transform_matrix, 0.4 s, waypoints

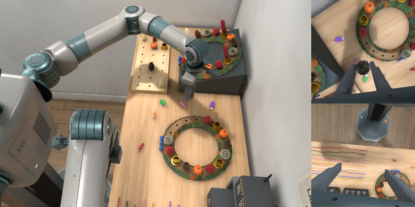R 412 -101 378, 0 0 -100, 0 100 0, 128. L 619 371 158, -1 0 -100, -31 -95 1, 42. Base. Camera 578 -341 1091, -9 57 -82, 99 14 -1
right matrix: -1.000 -0.001 -0.002 0.412 -0.001 1.000 -0.002 -0.101 0.002 -0.002 -1.000 0.378; gripper: 0.128
left matrix: 0.950 -0.312 -0.010 0.619 -0.312 -0.950 -0.004 0.371 -0.008 0.007 -1.000 0.158; gripper: 0.042
base: 0.000 0.000 0.000

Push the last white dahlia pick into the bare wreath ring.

right matrix: -1.000 -0.001 -0.003 0.413 -0.001 1.000 -0.001 -0.102 0.003 -0.001 -1.000 0.378
left matrix: 0.964 -0.268 -0.001 0.668 -0.268 -0.964 -0.004 0.329 0.000 0.004 -1.000 0.134; gripper: 0.036
